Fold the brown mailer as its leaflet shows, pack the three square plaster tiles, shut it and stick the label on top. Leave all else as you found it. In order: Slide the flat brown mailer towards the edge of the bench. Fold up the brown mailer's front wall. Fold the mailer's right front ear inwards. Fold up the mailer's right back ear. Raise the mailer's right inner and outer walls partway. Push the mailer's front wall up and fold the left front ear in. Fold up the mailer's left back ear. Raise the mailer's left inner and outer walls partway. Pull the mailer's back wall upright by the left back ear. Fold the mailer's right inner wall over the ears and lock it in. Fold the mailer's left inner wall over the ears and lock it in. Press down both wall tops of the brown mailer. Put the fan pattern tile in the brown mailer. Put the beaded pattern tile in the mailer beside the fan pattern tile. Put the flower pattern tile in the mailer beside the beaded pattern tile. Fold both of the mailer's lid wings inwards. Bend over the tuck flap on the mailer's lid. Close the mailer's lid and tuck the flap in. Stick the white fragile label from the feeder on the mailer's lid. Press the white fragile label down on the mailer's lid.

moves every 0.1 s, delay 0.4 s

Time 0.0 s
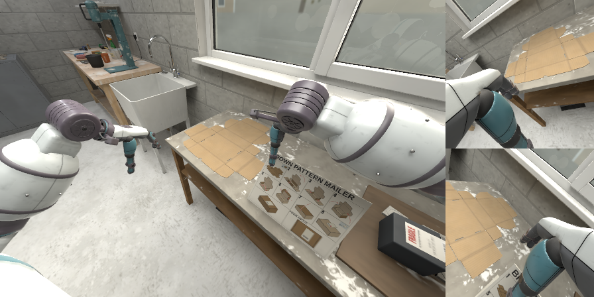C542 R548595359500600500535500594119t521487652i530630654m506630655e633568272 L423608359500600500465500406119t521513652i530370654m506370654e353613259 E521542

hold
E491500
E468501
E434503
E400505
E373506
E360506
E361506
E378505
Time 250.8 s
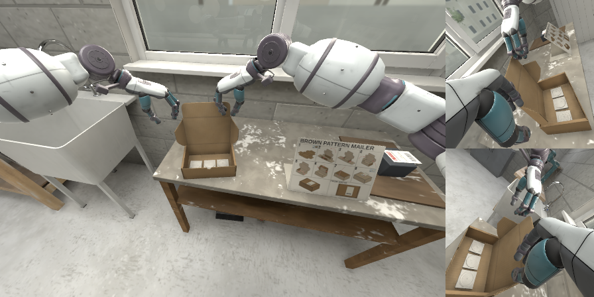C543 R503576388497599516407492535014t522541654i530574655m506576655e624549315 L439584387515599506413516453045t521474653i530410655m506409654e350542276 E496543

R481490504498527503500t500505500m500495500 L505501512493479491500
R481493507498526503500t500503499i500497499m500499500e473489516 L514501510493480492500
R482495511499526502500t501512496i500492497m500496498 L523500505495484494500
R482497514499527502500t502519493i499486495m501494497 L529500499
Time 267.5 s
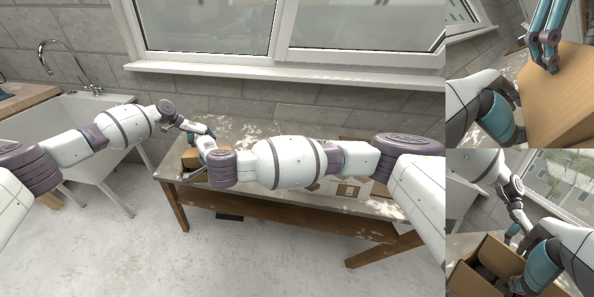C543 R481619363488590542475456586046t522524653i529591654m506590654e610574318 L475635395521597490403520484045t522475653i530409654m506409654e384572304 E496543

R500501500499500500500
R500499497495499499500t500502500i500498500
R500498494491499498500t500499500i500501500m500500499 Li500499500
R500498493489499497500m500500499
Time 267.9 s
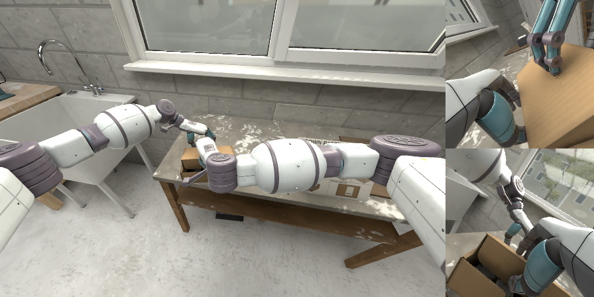C543 R481619363488589544476455586046t522524653i529591654m506590654e610575318 L475635395522597490403520484045t522475653i530409655m506409654e384572304 E496543

R500498495488499496500m500500499 Li500500499
R500499497487500496500t500501500i500499500m500499500e496484507
R500499497486500496500t500499500i500500499m500499500 L498498501
R501501496485500495500t500495500i500504500m500504500 L489486503
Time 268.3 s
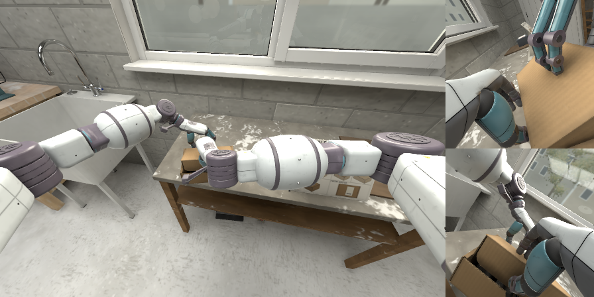C543 R481619361490593535474464589052t522521653i529593655m506593654e610572319 L475635395522597490403520485045t522475653i530409655m506409654e384572304 E496543

R501503495484500495500t500492500i500509500m500509500 L479473504500499500500i500500501e488484497
R501506494484500495500t500490500i500513500m500513500 L473464505e485479496
R500507494485500496500i500513500m501512500 L471465503e486481495
R500511495487500497500i501510500m501506500 L469468499500500501500e482482491
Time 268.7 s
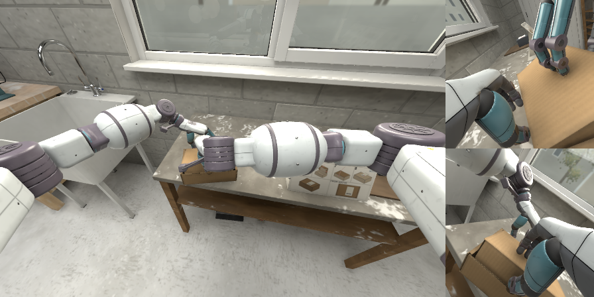C543 R481619358495599516472483594055t522520653i529595654m506596654e608567322 L474633395521597489403520485045t522475653i530409654m506409654e383571304 E496543

R500514496489500497500i501505500 L466471493501499503500
R500513496i500497500 L463476483501497505500
R500504497i500494500m500498500 L460479476502496506500
R501487497i500493500m500498500e501491501 L459483471503496507500e462481465
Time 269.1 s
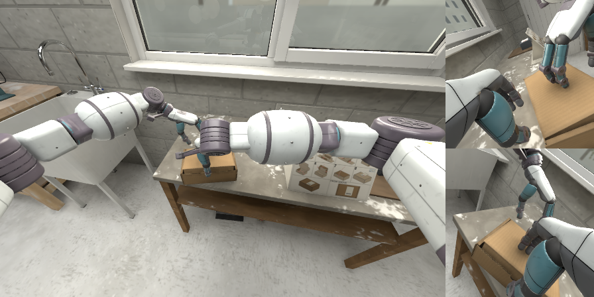C543 R482622355501600496472504596078t522511653i530610654m506609654e605565324 L462619397521597490403519484045t522475653i530409655m506409654e376563301 E496543

R502469499i500494500m499497500e502480503 L459485469503496507500e463480463
R508455503500498501500i500498500e510474500 L460484469502496507500e466480462
R517455504501496501500i500501500m500499500e521477494 L462487467502495507500e468485461
R529458507503494503500e535479484 L467487464502495506500e470486459
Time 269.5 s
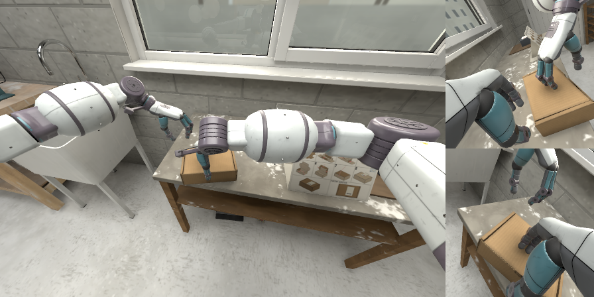C543 R482623354503600491472510595077t522510653i530606654m506608654e604565324 L446610388513599495403512479045t522475653i530409655m506409654e362556289 E496543

R537461509505492504500e545481476 L473489459501496505500e471488456
R542462511505491505500e549483470 L482490454501496504500e474490456
R542463510505491505500e547485468 L490493452500495502500e478493456
R541463511505491505500 L495495451499495501500e480496457
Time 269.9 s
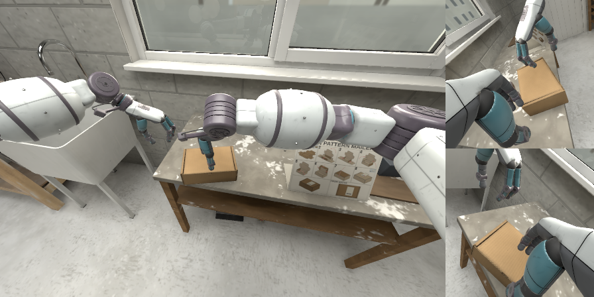C543 R488605355501600493467507594076t522510653i530605654m506606654e613555321 L430605374504600499404503473045t522475653i530409655m506409654e348549272 E496543

R541464511505491504500 L498497451499496500500e483495459
R544468512505491505500 L500498451499496500500
R547474513505490506500 L501498451499496499500
R551480514506489506500 L501497451499496499500
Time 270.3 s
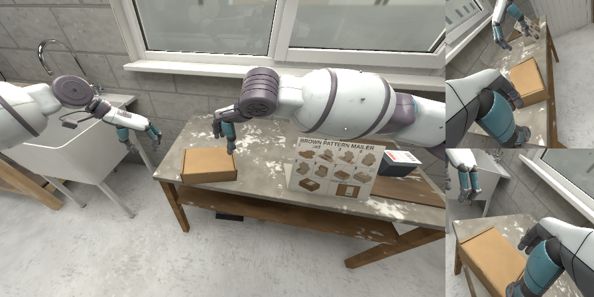C543 R505589360495600501454497589076t522510653i530606654m506606654e632548309 L424601354500600501406500466045t522475653i530409655m506409654e338545254 E496543

R553487514507489506500e536498451 L501497455499496500500
R555494514507489506500e533499450 L501498471
R555498515507489507500e529500452
R555502516506488507500e523502458
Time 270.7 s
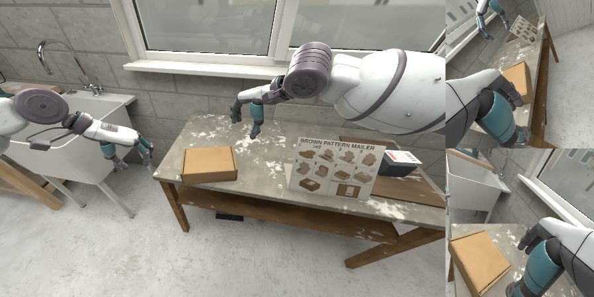C543 R524577366487599508443486581076t522510653i530606654m506606654e649546291 L425600334500600501408500460045t522475653i530409655m506409654e333544236 E496543

R555502517506488506500e519503462
R555500516507488506500
R555500514507488506500
R555501514507488507500
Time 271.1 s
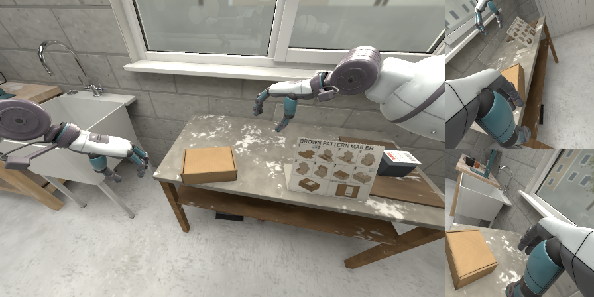C543 R546575372476596515432472568076t522510653i530606654m506606654e662546272 L425600326500600501409500458045t522475653i530409655m506409654e331543229 E496543

R555500516506488507500 L500500500
R555502517506488506500
R550501515506488505500e499506502
R531501509504492503500e499503502
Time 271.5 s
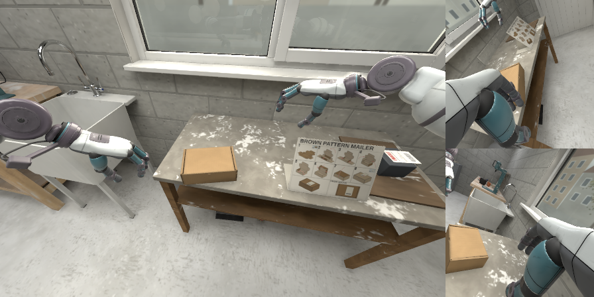C543 R568575379465591520425459552076t522510653i530606654m506606654e666549261 L425600327500600500409500459045t522475653i530409655m506409654e331543230 E496543

R511500503
hold
hold
hold
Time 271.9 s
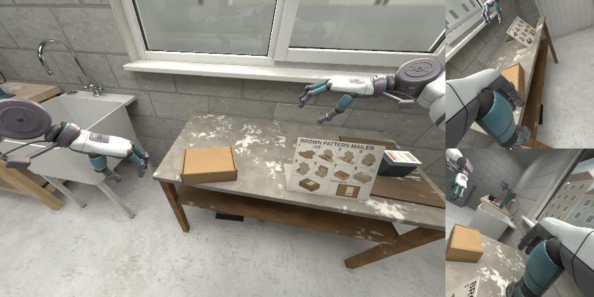C543 R587574384455586522422449537076t522510653i530606654m506606654e667550259 L425600326500600500409500459045t522475653i530409655m506409654e331543229 E496543

hold
hold
R499501500
hold
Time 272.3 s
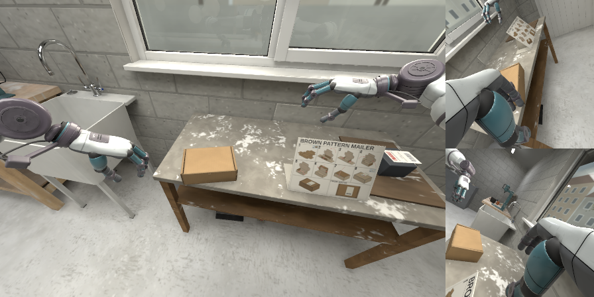C543 R588575384455587522421450536076t522510653i530606654m506606654e667551260 L425600327500600500409500459045t522475653i530409655m506409654e331543229 E496543

hold
hold
L501500500
B500499500
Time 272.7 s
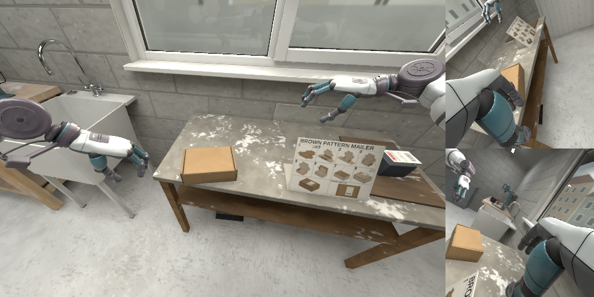C543 R587575384455587521421450536076t522510653i530606654m506606654e667551260 L425600327500600500409500459045t522475653i530409655m506409654e331543229 E496543

B500496499
B499492498
B499489498
B499486497
B499483497
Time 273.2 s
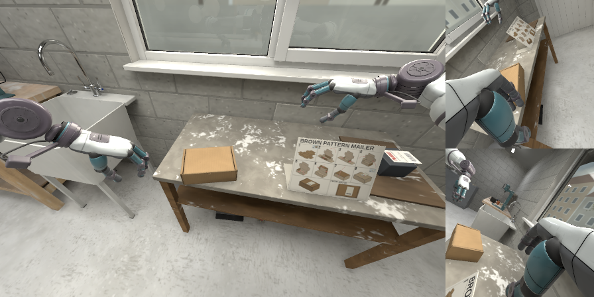C543 R587575384455587521421450536076t522510653i530606654m506606654e667551260 L425600327500600500409500459045t522475653i530409655m506409654e332543230 E496543

B499481496
B499478495
R501500500 B498475494
B498472494
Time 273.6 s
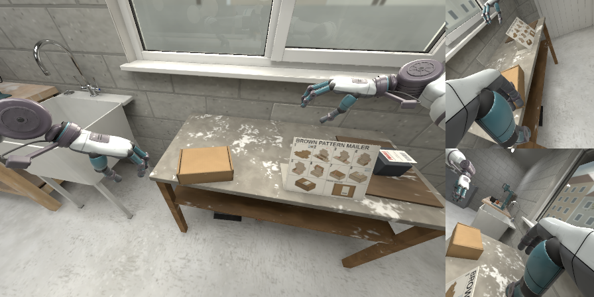C543 R587575384455587521421450536076t522510653i530606654m506606654e668551260 L425600327500600500409500459045t522475653i530409655m506409654e332543230 E496543

B498470494
B498469494
B498467493
B498465492
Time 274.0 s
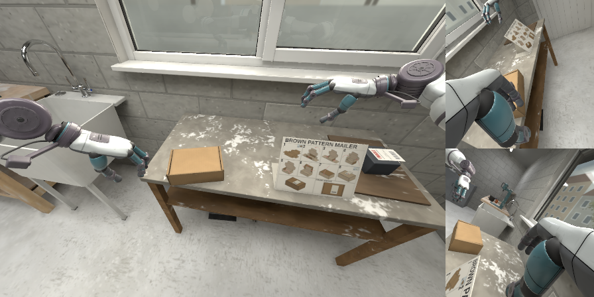C543 R587575384455587521421450537076t522510653i530606654m506606654e669551260 L425600327500600500409500459045t522475653i530409655m506409654e333543230 E496543

B497463492
B497461492
B497460492
B497459491
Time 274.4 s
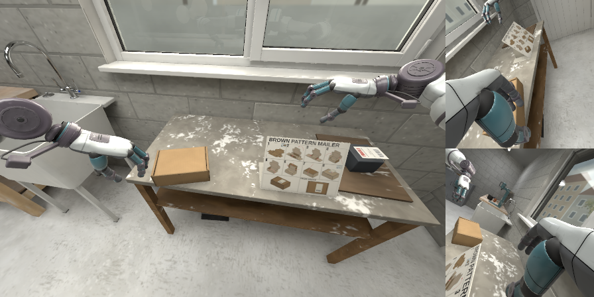C543 R587575384455587521421450537076t522510653i530606654m506606654e669551260 L425600327500600500409500459045t522475653i530409655m506409654e334543230 E496543

B497459491
B497459491
B497459491
B497458491
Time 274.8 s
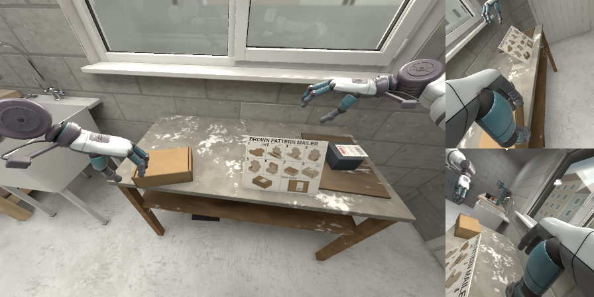C543 R587575384455587521421450537076t522510653i530606654m506606654e669551260 L425600327500600500409500459045t522475653i530409655m506409654e334543230 E496543

B498458492
B498459492
B497460492
L499500500 B497461491
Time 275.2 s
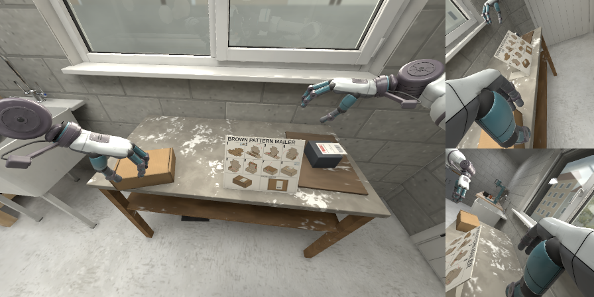C543 R587575384455587521421450537076t522510653i530606654m506606654e669551260 L425600327500600500409500459045t522475653i530409655m506409654e334543230 E496543

B497463492
B497464492
B498465493
B498467493
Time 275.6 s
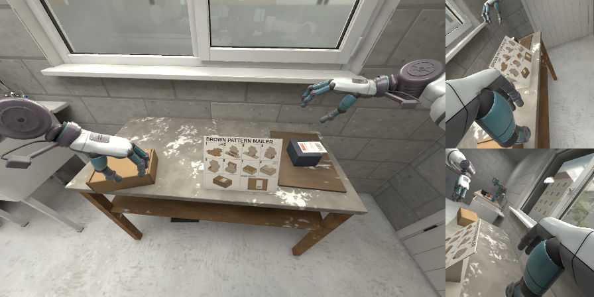C543 R587575384455587521421450537076t522510653i530606654m506606654e669551259 L425600327500600500409500459045t522475653i530409655m506409654e333543230 E496543

B498470494
B498472494
B498474494
B498477495
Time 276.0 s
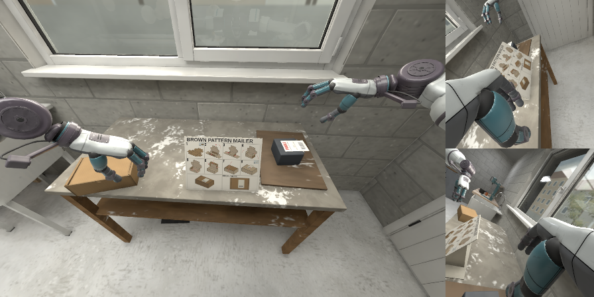C543 R587575384455587521421450536076t522510653i530606654m506606654e668551260 L425600327500600500409500459045t522475653i530409655m506409654e333543230 E496543

B499479496
B499482496
B499485497
B499488497
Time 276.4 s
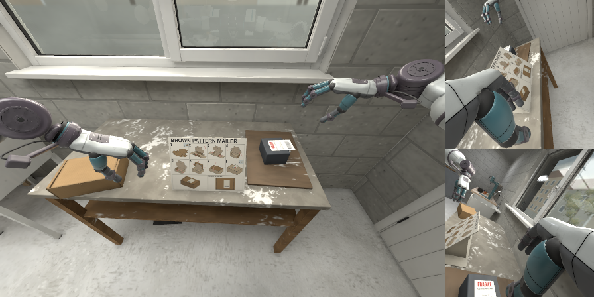C543 R587575384455587521421450536076t522510653i530606654m506606654e668551260 L425600327500600500409500459045t522475653i530409655m506409654e332543230 E496543

B500491498
B500495499
hold
hold
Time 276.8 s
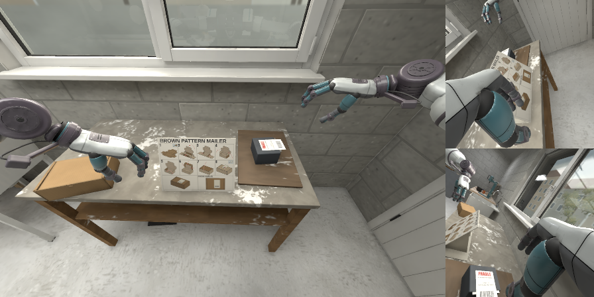C543 R587575384455587521421450536076t522510653i530606654m506606654e667551260 L425600327500600500409500459045t522475653i530409655m506409654e332543230 E496543

hold
hold
hold
R501516499t500501500i500498500m500499500 Lt500499500i500503500m500501500
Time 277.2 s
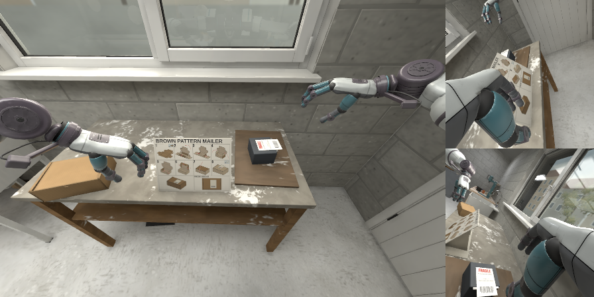C543 R587575384455587521421450536076t522510653i530606654m506606654e666551260 L425600327500600500409500459045t522475653i530409655m506409654e331543229 E496543

R500532498500500501500t500505500i500494500m500495500 Lt500495500i500506500m500505500
R499542497t500508500i500491500m500492500 Li500506500
R500541497501500502500t500511500i500489500m500490500 Lt500495500i500506500m500505500
R500540497t500511500i500489500m500489500 Lt500496500i500506500m500505500
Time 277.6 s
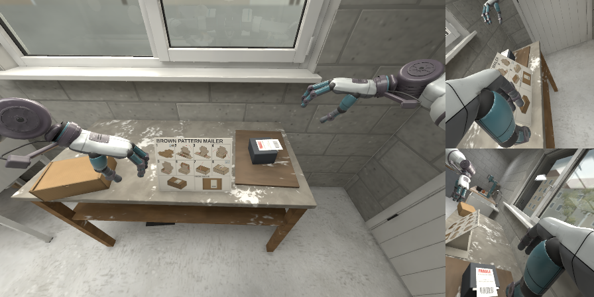C543 R587575384455587521421450536076t522510653i530606654m506606654e667551260 L425600327500600500409500459045t522475653i530409655m506409654e331543230 E496543

R500540497501501501500t500510500i500489500m500489500e500507497 Lt500496500i500506500m500505500
R499540497500501501500t500509500i500490500m500489500e500506497 Lt500496500i500506500m500505500
R500537497t499509500i500496500m500495500 Lt499496500i500506500m500505500
R500525497500500501500t499502500i500496500m500495500 Lt499496500i500506500m500505500
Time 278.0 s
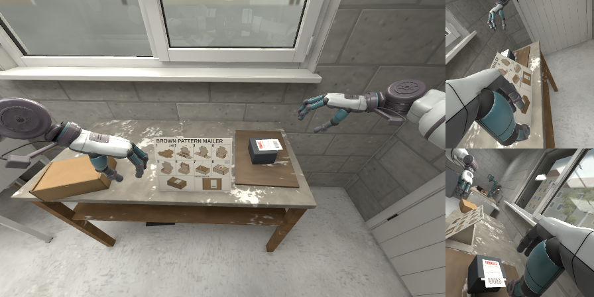C543 R587592383453586522422448536057t522519653i530595654m506597654e667556258 L425600327500600500409500459033t522469653i530417655m506415654e331543229 E496543

Rt500503500i500498500 Lt500496500i500507500m500505500
R501500500t500502499m500499500 Lt500495500i500507499m500505500
R500499500t501512498i500493499m500497499 Lt500495500i500507499m500505500
Rt500501500i500500501m499500500 Lt500495500i500506500m500505500
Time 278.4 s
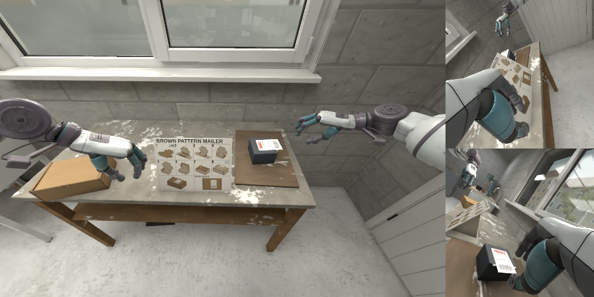C543 R587608382452585522423447537035t521530653i530585654m506586654e666559258 L425600327500600500409500459021t521465653i530424655m506421654e331543229 E496543

Rt500505499i500497499m500498499 Lt500495500i500504500m500505500
Rt500496501i500504501m500501501 Lt500495500m500505500
Rt500497501i500502500 L499500500t500495500m500505500
Lt500495500m500505500
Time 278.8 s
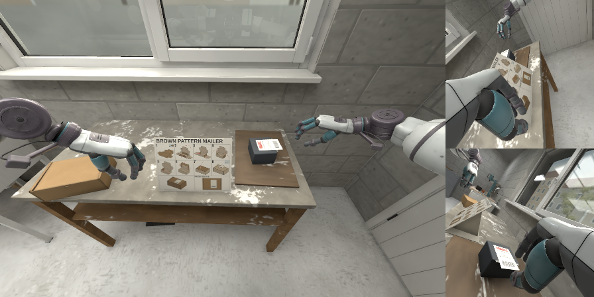C543 R587608382452585523424447537025t522536652i530580654m506583654e666559258 L425600327500600500409500459009t521459653i530433654m506427654e331543230 E496543

Ri500501500 Lt500495500
Lt500496498i500503499m500501499
Lt501486495i499509497m500504498
R498505501502500502500 Lt502482493i499512495m500506497
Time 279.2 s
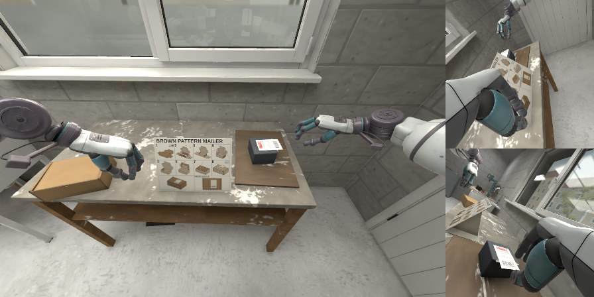C543 R587608382452585523424447537029t522534653i530583655m506583655e666559258 L425600327500600500409500459000t522453653i530436655m506433655e331543229 E496543

R494515503504500507500 Lt501490497i500507497m500503499
R491524505505500512500 Lt501499500i500502499m500499501
R489526506506500513500e491535504 Li500501500
R490523506506500511500e489542500
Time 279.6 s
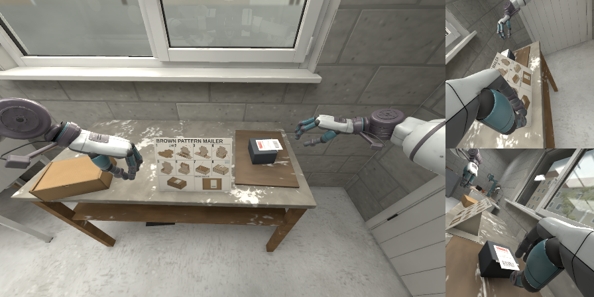C543 R587608382452585523424447536030t521533653i530583655m506584655e666559258 L425600327500600500409500459000t521449652i530436655m506437653e331543229 E496543

R491520504505500510500e488544498
R492517504504500509500e486542498 Lt500498499
R492517504504500509500e485540498 Li500502499
R488514506503500507500e483538501
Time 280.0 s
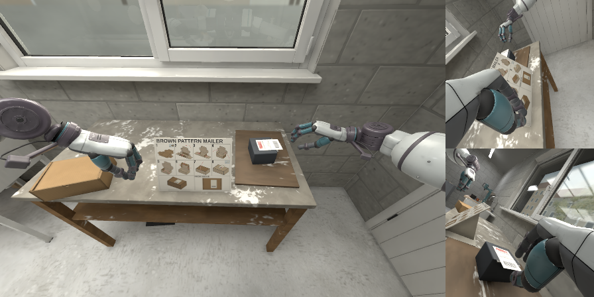C543 R583617384440574529433433532030t521533653i530583655m506583655e663572259 L425600327500600500409500459000t521450653i530435655m506437654e331543229 E496543

R482513509502500505500e482535504
R478507511e482529507
R478504511501501501500e484523507
R485501507e489515504
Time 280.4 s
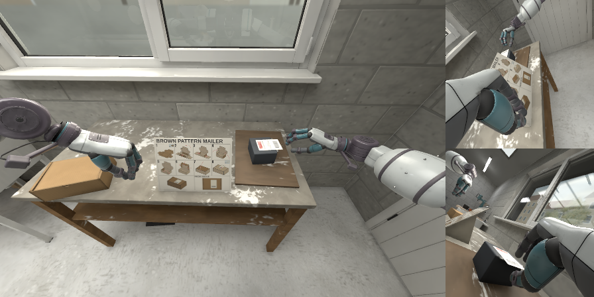C543 R579623386431564533442423528030t521533653i530583655m506583655e657589259 L425600327500600500409500459000t521450653i530435655m506437654e331543229 E496543

hold
R500499501
R500500500
hold
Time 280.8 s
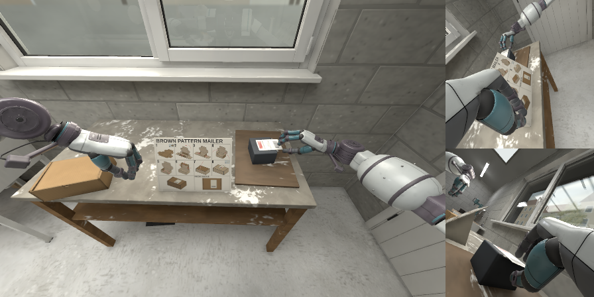C543 R571626390429561534445421527030t521533653i530583655m506583655e650599261 L425600327500600500409500459000t521450653i530435655m506437654e331543229 E496543

Li500502499
hold
hold
hold
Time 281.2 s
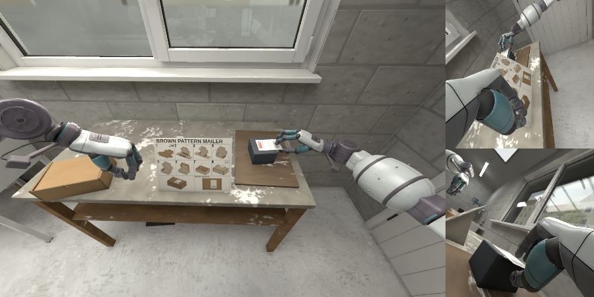C543 R570626391429561534445421527030t521533653i530583655m506583655e650599261 L425600327500600500409500459000t521450653i530435655m506437654e331543229 E496543

R498500500t500504500i500498500m500497500
R497499500t500506500i500495500m500494500e497506500
Rt500506500
Rt500505500i500495500m500494500 Lt501497500i499503499
R500500500t500505500i500495500m500494500
Rt500505500i500495500m500494500
Rt500505500i500495500m500494500 Li500503499
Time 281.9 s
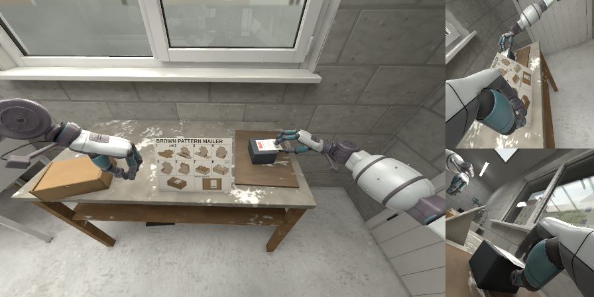C543 R569626391429561534445421527023t522537654i530580655m506579655e649601261 L425600327500600500409500459000t521450652i530435654m506437654e331543229 E496543

Rt500505500i500495500m500494500 Lt501498499
Rt500505500i500495500m500494500
R502494499501500501500t500506500i500499500m500499499e499503498 Li500503499
R503485498501500502500t500503499i500498499m500497498e498507495
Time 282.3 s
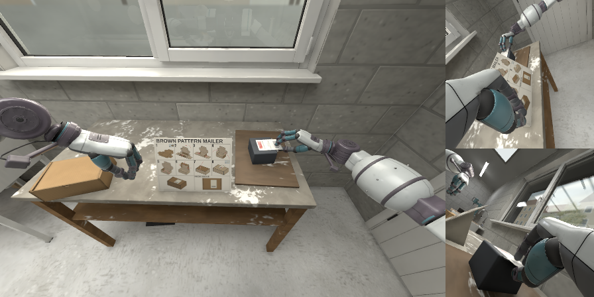C543 R569626391429561534445421527010t522543654i530574655m506572655e649601261 L425600327500600500409500459000t521450653i529435655m506437654e331543229 E496543

R506475497501500503500t500505498i500496498m500496498e498508493
R510467495t500506497i500494498m500495498e500506492
R512463493501500501500t500504498i500497499m500498499e501505490
R510461493501501501500t500502499e500506490
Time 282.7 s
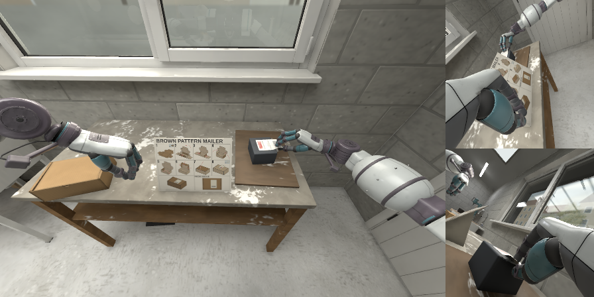C543 R570624390428560535446420526003t522547654i530571655m506569655e649602260 L425600327500600500409500459000t521450653i530435654m506437654e331543229 E496543

R501460491500504501500e500509486
R491459488500508501500e505503480
R481460485501512501500e515490475
R476459483501515500500t500503500i500498500m500499500e522476475 Li500502499
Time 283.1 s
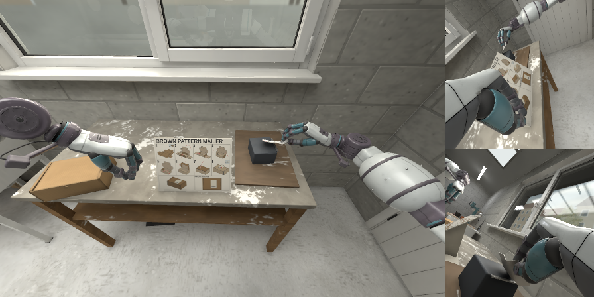C543 R573611388427558536447419525000t522551652i530567654m506566653e649604256 L425600327500600500409500459000t521450653i530435654m506437654e331543229 E496543

R472461482500516500500t501503499e527462479
R471461483501516501500e530446487
R476470487501512501500t501504499i500497499m500499500
R485482491500508500500 Li500502500
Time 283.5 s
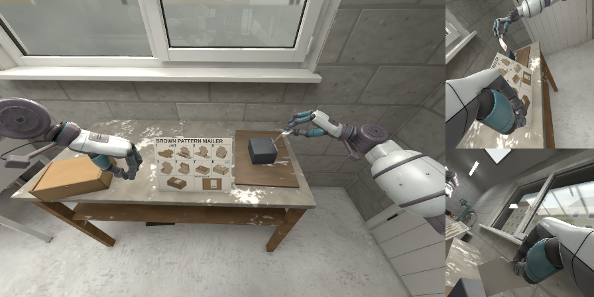C543 R569594383432558545452418532000t522551652i530567654m506566653e655600247 L425600327500600500409500459000t521450653i530435654m506437654e331543229 E496543

R491489495500505500500
R494491496501504500500m500498499
R493491496500503501500t500503499
R493490496500503501500t500502499
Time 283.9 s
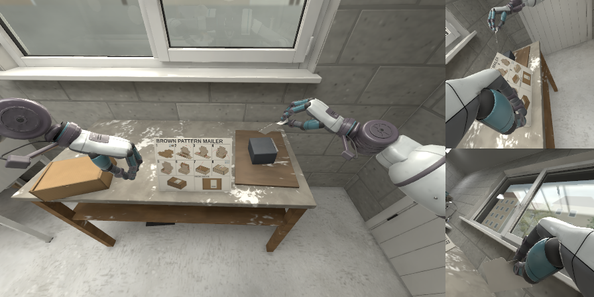C543 R560580378442558557459418541000t522551652i530567654m506565654e666579244 L425600327500600500409500459000t521450653i530435654m506437654e331543230 E496543

R491490496500503500500i500498499m500499500
R492491496501504500500
R496493497501503500500
hold
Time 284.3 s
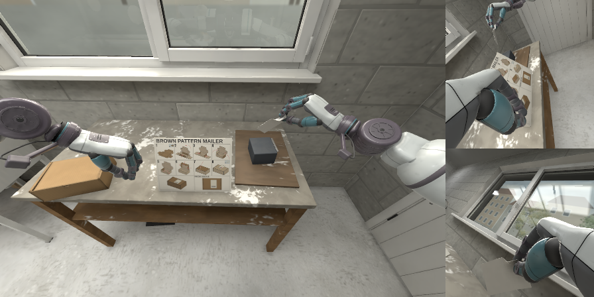C543 R557576376445558560462418543000t522551652i530567654m506565654e668569245 L425600327500600500409500459000t521450653i530435655m506437654e331543229 E496543

hold
Li500503499
hold
R496496500500501499500
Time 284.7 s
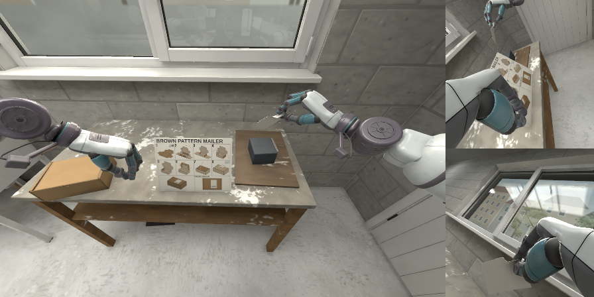C543 R555572375448557563464418544000t522551652i530567654m506565654e670561246 L425600327500600500409500459000t521450653i530435655m506437654e331543229 E496543

R493492501502503498500
R492488501503504498500i499497499
R491490501503504498500
R491489501503504497500
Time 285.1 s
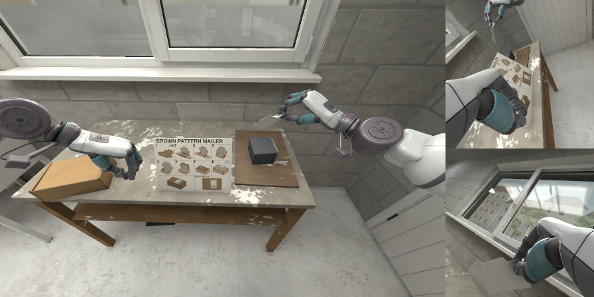C543 R554573375448557563464418544000t522551652i530567654m506565654e670560246 L425600327500600500409500459000t521450653i530435655m506437654e331543229 E496543

R491489502503505497500t501502500i500498500e497500510
R487488502504506497500e495506513
R473489504507508495500e490512527
R461488507509511493500t501503499m500499499e482514544 L500500500
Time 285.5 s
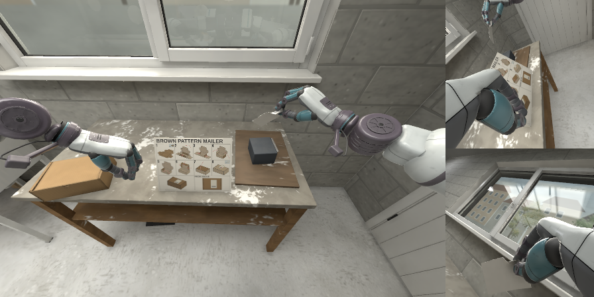C543 R551568376453556568463417543000t522551652i529567654m506565654e669556250 L425600327500600500409500459000t521450653i530435655m506437654e331543229 E496543

R451495509510513492500e474520557
R448500510510513492500t501504499i500497499
R446505510510513493500
R447505510510513493500m500498500
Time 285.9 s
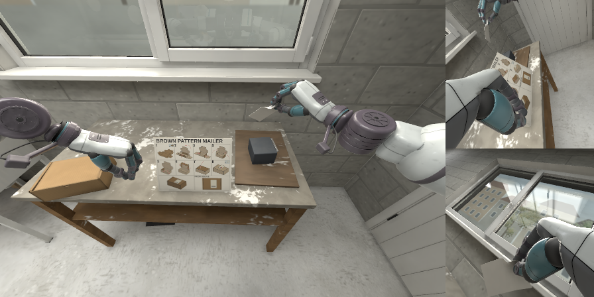C543 R543563377463553576463416540000t522550653i530567654m506564654e665560261 L425600327500600500409500459000t521450653i530435655m506437654e331543230 E496543

R447505510510513493500i500496499
R447505510510513493500
R446505510510513493500t501505499
R451505509510512493500e435533540
